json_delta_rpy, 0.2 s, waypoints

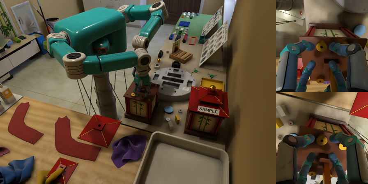R 516 -129 225, 0 0 -100, -97 23 0, 42, tips 0 -28 123, 28 0 123, 0 28 123, -27 0 123. L 425 -25 229, 0 0 -100, 42 91 0, 42, tips 0 27 123, 28 0 123, 0 -28 123, -28 0 123. Base. Camera 967 -697 872, -49 57 -66, 78 63 -2

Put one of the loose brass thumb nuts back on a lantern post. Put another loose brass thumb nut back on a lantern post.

{"right": {"position": {"x": -0.1, "y": 1.1, "z": -11.0}, "rotation": {"roll": 0.0, "pitch": 0.0, "yaw": 0.1}, "thumb": {"thumb_x": 0.0, "thumb_y": -0.2, "thumb_z": -0.1}, "index": {"index_x": 0.0, "index_y": 0.0, "index_z": -0.1}, "middle": {"middle_x": 0.0, "middle_y": 0.1, "middle_z": 0.0}, "ring": {"ring_x": -0.2, "ring_y": 0.0, "ring_z": -0.7}}, "left": {"position": {"x": -0.8, "y": 0.5, "z": -6.4}, "index": {"index_x": 0.3, "index_y": 0.0, "index_z": 0.1}, "middle": {"middle_x": 0.0, "middle_y": -0.7, "middle_z": 0.1}, "ring": {"ring_x": -0.2, "ring_y": 0.0, "ring_z": 0.1}}}
